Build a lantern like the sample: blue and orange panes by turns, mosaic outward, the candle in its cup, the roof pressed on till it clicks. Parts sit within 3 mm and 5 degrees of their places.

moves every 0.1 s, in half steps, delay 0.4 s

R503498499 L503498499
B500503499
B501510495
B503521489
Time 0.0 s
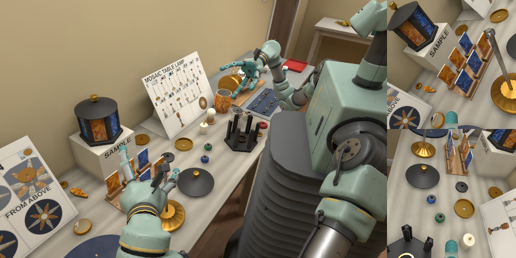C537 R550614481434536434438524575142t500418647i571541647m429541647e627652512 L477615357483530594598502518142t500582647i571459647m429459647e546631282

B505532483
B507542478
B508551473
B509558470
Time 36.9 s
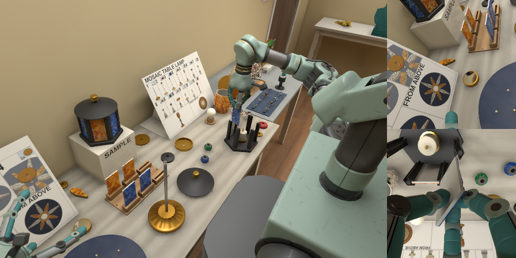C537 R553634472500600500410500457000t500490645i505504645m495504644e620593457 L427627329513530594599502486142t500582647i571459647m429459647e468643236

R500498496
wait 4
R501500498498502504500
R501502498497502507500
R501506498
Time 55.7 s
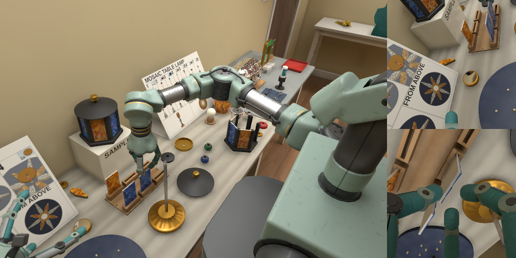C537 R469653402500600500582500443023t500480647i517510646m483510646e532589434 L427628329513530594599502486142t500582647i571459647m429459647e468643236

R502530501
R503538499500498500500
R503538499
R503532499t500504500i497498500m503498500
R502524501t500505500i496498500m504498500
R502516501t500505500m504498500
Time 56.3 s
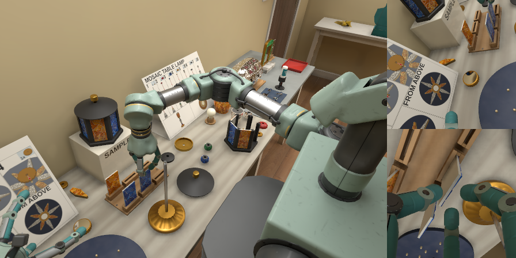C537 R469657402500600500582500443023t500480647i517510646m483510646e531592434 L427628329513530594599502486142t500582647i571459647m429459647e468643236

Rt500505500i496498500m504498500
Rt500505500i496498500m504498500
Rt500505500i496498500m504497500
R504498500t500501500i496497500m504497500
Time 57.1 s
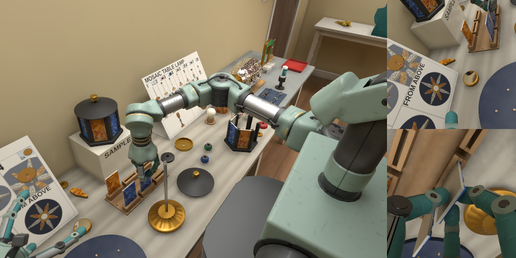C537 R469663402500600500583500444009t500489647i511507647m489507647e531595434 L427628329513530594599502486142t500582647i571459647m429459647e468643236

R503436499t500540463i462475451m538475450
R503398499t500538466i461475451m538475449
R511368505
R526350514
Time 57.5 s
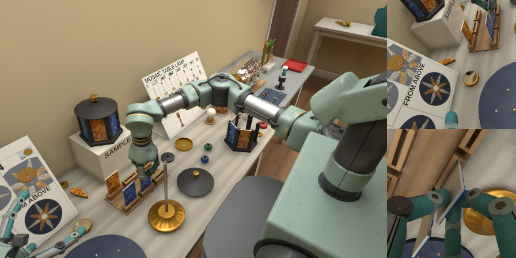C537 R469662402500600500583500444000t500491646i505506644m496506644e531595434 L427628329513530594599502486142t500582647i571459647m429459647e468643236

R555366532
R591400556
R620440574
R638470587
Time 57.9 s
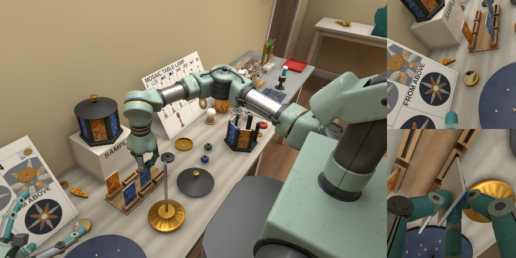C537 R470644402500600500583500444000t500492645i505506643m496506644e533583434 L427628329513530594599502486142t500582647i571459647m429459647e468643236

R646486590
R648496589
R647498588
R647498588
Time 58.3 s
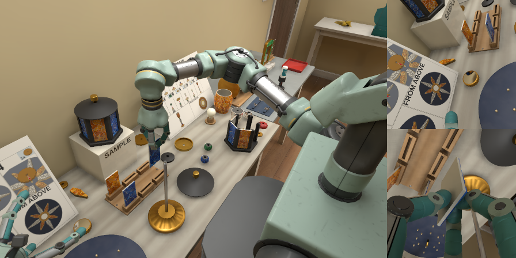C537 R486631412500600500583500444000t500492645i505506643m496506644e549575444 L427628329513530594599502486142t500582647i571459647m429459647e468643236

R646498590500502500500
R647498591
R648498589
R648498589
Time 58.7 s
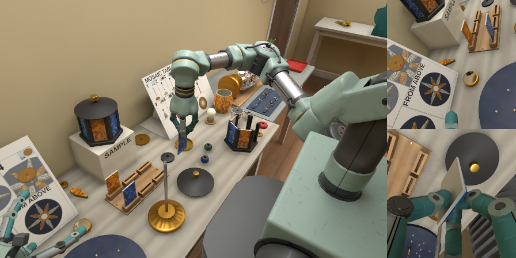C537 R506631425500600500583500444000t500492645i505506643m496506644e574576455 L427627329513530594599502486142t500582647i571459647m429459647e469643236

R647498588
R645498587
R645498587
R647498588
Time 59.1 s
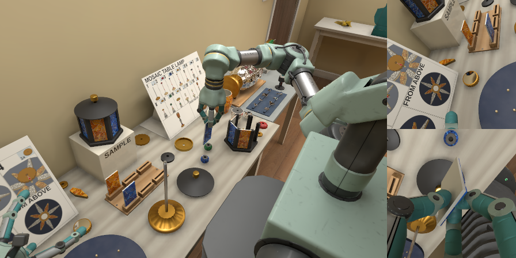C537 R529631439499600500582501443000t500492645i505506643m496506644e601579458 L427627329513530594599502486142t500582647i571459647m429459647e468643236

R643498586
R637500584
R617506572
R587514554
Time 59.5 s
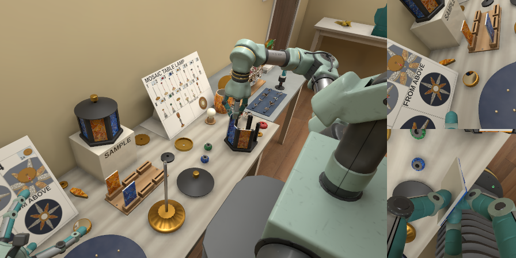C537 R552631454499600500582501443000t500492645i505506643m496506644e625586455 L427627329513530594599502486142t500582647i571459647m429459647e468643236

R555516532i462475451
R528512515
R513504506
R504498502501500498500
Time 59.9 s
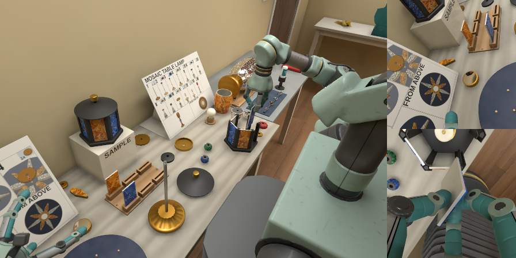C537 R575632468499600499582501443000t500492645i505506643m496506644e639596449 L427627329513530594599502486142t500582647i571459647m429459647e468643236

hold
R501496498
hold
R499498497499502497500
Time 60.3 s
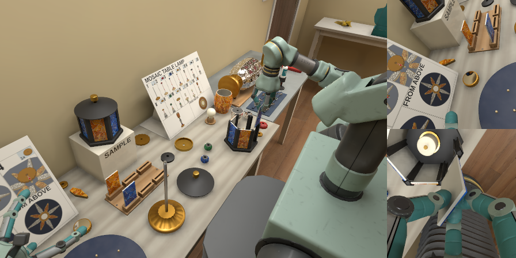C537 R578634470500600500582500443000t500492645i505506643m496506644e642598448 L427627329513530594599502486142t500582647i571459647m429459647e468643236

R495502497498502495500
R495506497
R497510496
R501514498
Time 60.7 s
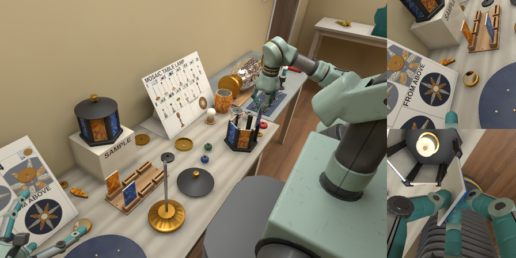C537 R578634470500600500582500443000t500492645i505506643m496506644e641597448 L427627329513530594599502486142t500582647i571459647m429459647e468643236

R504518497
R503526499
R501538498
R501556498
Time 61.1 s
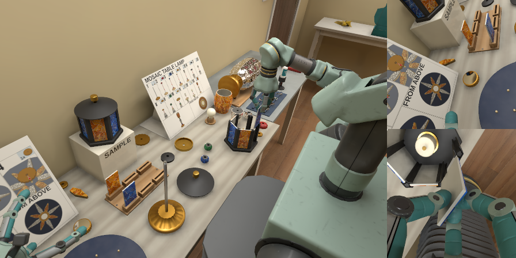C537 R578636470502600499582497443000t500492645i505506643m496506644e640597449 L427627329513530594599502486142t500582647i571459647m429459647e468643236

R501572498
R501584498
R502588496
R502576496
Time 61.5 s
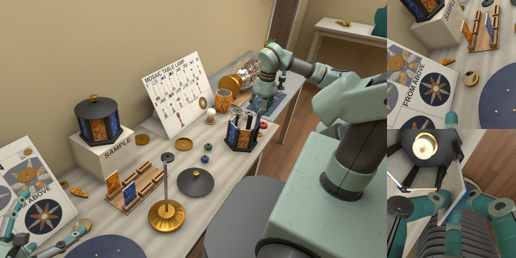C537 R578642470503600499582497443000t500492645i505506643m496506644e641598448 L427627329513530594599502486142t500582647i571459647m429459647e468643236

R502560496
R503538499
R503522499t500531477i468479466m532478465
R503510499t500512494i487491491m513491491
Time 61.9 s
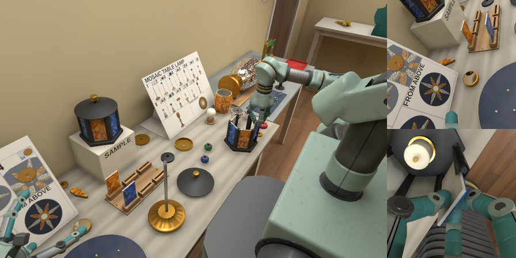C537 R578655470503600498582497443000t500492645i505506643m496506644e643600448 L427627329513530594599502486142t500582647i571459647m429459647e468643236

R501504498t500499500i501500500m499500500
Rt500498500i501501500m499501500
R501500498t500497499i502501499m498501499
Rt500497499i503501499m497501499
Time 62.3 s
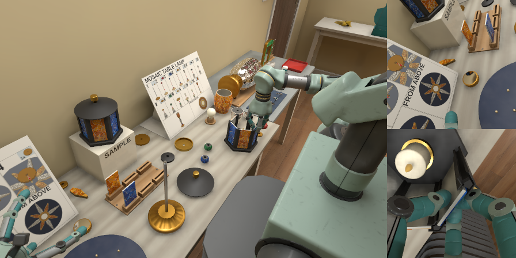C537 R578661470502600499582497443001t500491646i506506644m495506645e643601447 L427627329513530594599502486142t500582647i571459647m429459647e468643236

Rt500493500i506502501m492503501
Rt500493501i508502503m491502502
Rm492502502
Ri505501502
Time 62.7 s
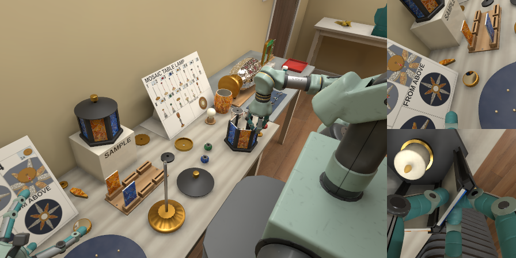C537 R578661470502600499582497443007t500487645i508508644m493508644e643601447 L427627329513530594599502486142t500582647i571459647m429459647e468643236

hold
R499496497
hold
hold
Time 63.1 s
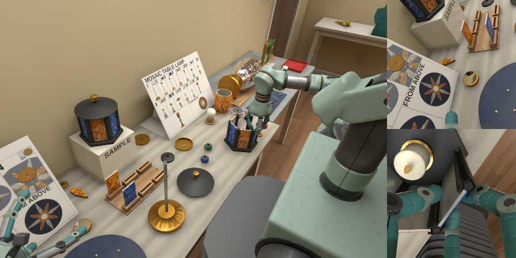C537 R578661470502600499582497443023t500480646i516510647m484510646e643601447 L427627329513530594599502486142t500582647i571459647m429459647e468643236

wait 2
R501478498m499499500
R499458497
R485426489m498499500
R466408478
R427422457
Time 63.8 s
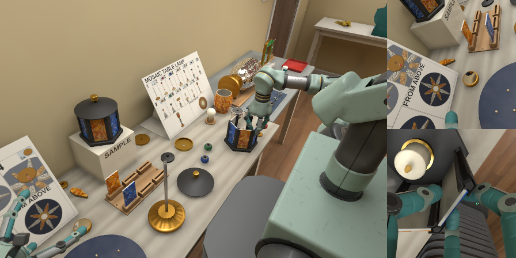C537 R578661470502600499582497443023t500480646i517510647m483510646e643600448 L427627329513530594599502486142t500582647i571459647m429459647e468643236

R391450440m500500501
R366478427m501500500
R356492420e369444545
R354498416499500502500
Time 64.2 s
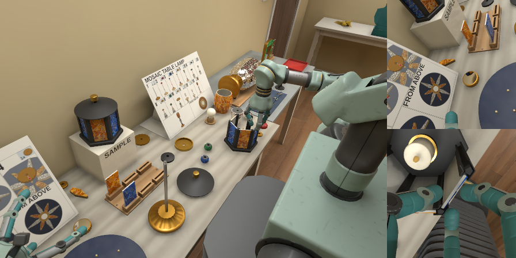C537 R575651468502600499582498443024t500480646i517510647m482510646e639597450 L427627329513530594599502486142t500582647i571459647m429459647e468643236

R355500417
R355500417
R355500419498498504500
R353500418
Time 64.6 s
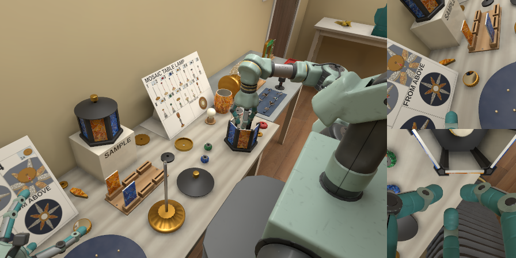C537 R554647457503600499582497443023t500480646i517510647m482510647e620589457 L427628329513530594599502486142t500582647i571459647m429459647e468643236

R353498418
R355498419501500503500
R355498419501500503500
R355500419
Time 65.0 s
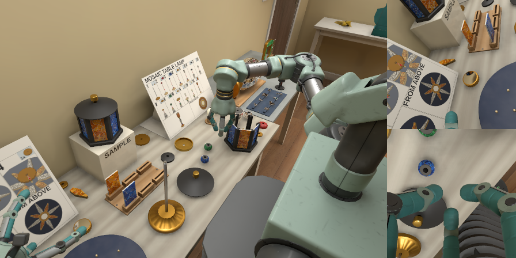C537 R530647444502600499582498443023t500480646i517510647m483510646e595584459 L427627329513530594599502486142t500582647i571459647m429459647e468643236

R355500419
R355500419
R356500420501498503500
R356498420
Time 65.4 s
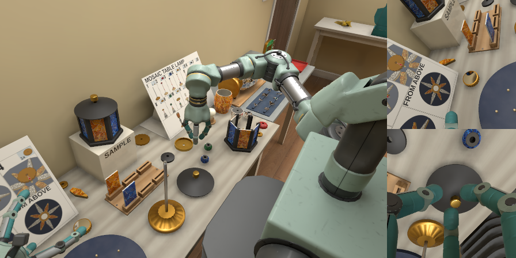C537 R506647432502600499582498443023t500480646i517510647m483510646e568583455 L427628329513530594599502486142t500582647i571459647m429459647e468643236

R356500420
R356502420
R358506421
R366510427
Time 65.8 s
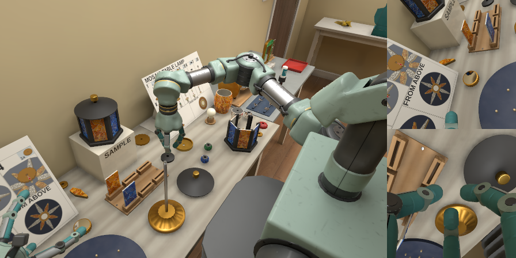C537 R479647417501600499583499444023t500480646i517510647m483510646e544584443 L427628329513530594599502486142t500582647i571459647m429459647e468643236

R377514432
R404520446
R434526462
R463522480
